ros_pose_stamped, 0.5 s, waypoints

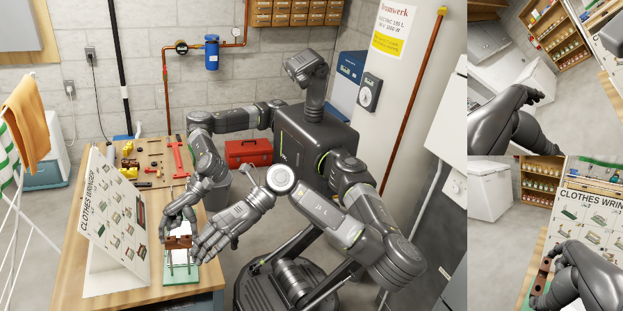R 546 167 167, 12 43 -89, 96 -27 0, 48, tips 15 4 125, 15 90 126, 7 45 63, -10 43 56, -22 42 51. L 496 331 272, 34 7 -94, -92 -18 -34, 96, tips 15 12 123, 21 -106 124, 4 -106 125, -13 -107 122, -28 -104 102. Base. Camera 682 844 881, -34 -77 -54, -92 38 3
right_pose: {position: {x: 0.5463, y: 0.1667, z: 0.1672}, orientation: {x: -0.774, y: -0.589, z: -0.185, w: 0.139}}
right_gripper: {position: 0.0483}
right_thumb: {thumb_x: 0.0148, thumb_y: 0.0040, thumb_z: 0.1247}
right_index: {index_x: 0.0152, index_y: 0.0898, index_z: 0.1256}
right_middle: {middle_x: 0.0066, middle_y: 0.0447, middle_z: 0.0627}
right_ring: {ring_x: -0.0100, ring_y: 0.0430, ring_z: 0.0557}
right_little: {little_x: -0.0217, little_y: 0.0416, little_z: 0.0510}
left_pose: {position: {x: 0.4955, y: 0.3309, z: 0.2723}, orientation: {x: -0.761, y: 0.625, z: -0.111, w: 0.135}}
left_gripper: {position: 0.0960}
left_thumb: {thumb_x: 0.0151, thumb_y: 0.0120, thumb_z: 0.1231}
left_index: {index_x: 0.0211, index_y: -0.1057, index_z: 0.1242}
left_middle: {middle_x: 0.0040, middle_y: -0.1062, middle_z: 0.1253}
left_ring: {ring_x: -0.0125, ring_y: -0.1069, ring_z: 0.1215}
left_little: {little_x: -0.0281, little_y: -0.1044, little_z: 0.1022}
base: {forward: 0.0000, left: 0.0000, turn_left: 0.000}

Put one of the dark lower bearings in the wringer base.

right_pose: {position: {x: 0.5463, y: 0.1667, z: 0.0822}, orientation: {x: -0.770, y: -0.596, z: -0.184, w: 0.138}}
right_gripper: {position: 0.0330}
right_thumb: {thumb_x: 0.0160, thumb_y: 0.0171, thumb_z: 0.1247}
right_index: {index_x: 0.0159, index_y: 0.0771, index_z: 0.1257}
right_middle: {middle_x: 0.0066, middle_y: 0.0447, middle_z: 0.0626}
right_ring: {ring_x: -0.0102, ring_y: 0.0433, ring_z: 0.0554}
right_little: {little_x: -0.0212, little_y: 0.0411, little_z: 0.0511}
left_pose: {position: {x: 0.4960, y: 0.3310, z: 0.2722}, orientation: {x: -0.760, y: 0.627, z: -0.111, w: 0.131}}
base: {forward: -0.0002, left: -0.0006, turn_left: 0.000}
